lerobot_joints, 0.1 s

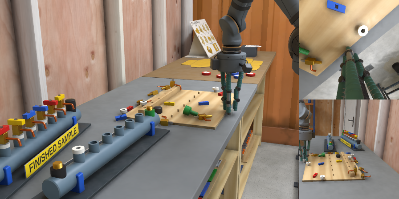R joints 56 -15 34 114 -10 36 -50, 403 -359 28, 0 -1 -100, 0 -100 1, 24. Torso joints 730. Base. Camera 178 859 397, 39 -88 -27, -92 -40 -2
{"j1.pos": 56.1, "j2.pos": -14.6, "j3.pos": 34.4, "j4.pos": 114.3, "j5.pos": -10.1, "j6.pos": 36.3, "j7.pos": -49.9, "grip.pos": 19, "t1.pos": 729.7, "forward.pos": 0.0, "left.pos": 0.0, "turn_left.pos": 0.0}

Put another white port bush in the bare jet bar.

{"j1.pos": 56.1, "j2.pos": -14.6, "j3.pos": 33.5, "j4.pos": 114.3, "j5.pos": -10.3, "j6.pos": 37.4, "j7.pos": -50.2, "grip.pos": 0, "t1.pos": 729.8, "forward.pos": 0.0, "left.pos": -0.1, "turn_left.pos": 0.0}
